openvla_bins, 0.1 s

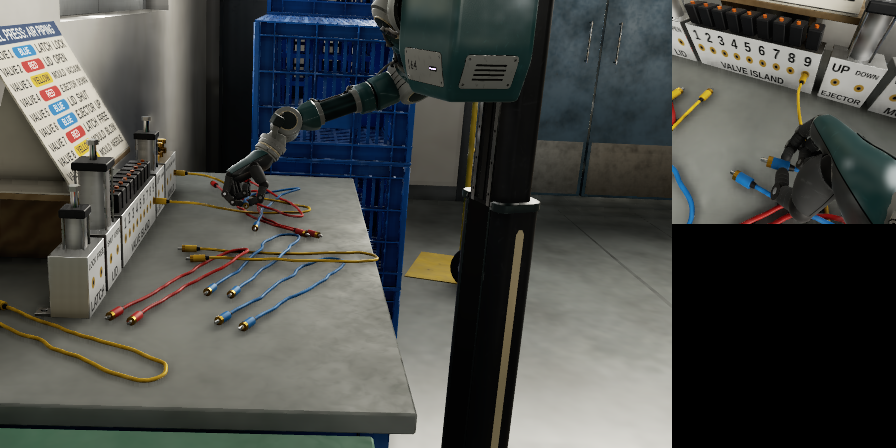R -202 -35 1711, 9 97 -23, -100 7 -6, 2, tips 18 33 107, 19 57 108, 7 44 66, -10 41 59, -21 40 53. Base. Camera 492, 5 -96 -28

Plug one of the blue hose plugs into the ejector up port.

128 128 128 128 128 128 0 128 128 128 128 128 128 128 128 127 128 128 128 128 128 128 128 128 128
